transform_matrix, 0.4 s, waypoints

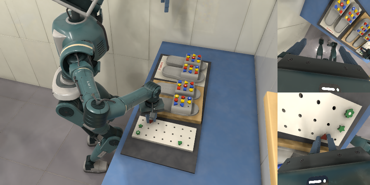R 355 -345 35, 0 0 -100, -99 -14 0, 23. L 485 168 383, 0 0 -100, 0 -100 0, 110. Base. Camera 242 -1096 971, 5 71 -70, 100 -9 -1
right matrix: 0.141 -0.990 -0.003 0.355 -0.990 -0.141 0.002 -0.345 -0.002 0.003 -1.000 0.035; gripper: 0.023
left matrix: 1.000 0.001 0.000 0.485 0.001 -1.000 -0.001 0.168 0.000 0.001 -1.000 0.383; gripper: 0.110
base: 0.000 0.000 0.000

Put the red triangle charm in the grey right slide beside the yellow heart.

right matrix: 0.140 -0.990 -0.003 0.355 -0.990 -0.140 0.002 -0.344 -0.002 0.003 -1.000 0.036; gripper: 0.014
left matrix: 1.000 0.001 -0.001 0.485 0.001 -1.000 -0.001 0.167 -0.001 0.001 -1.000 0.382
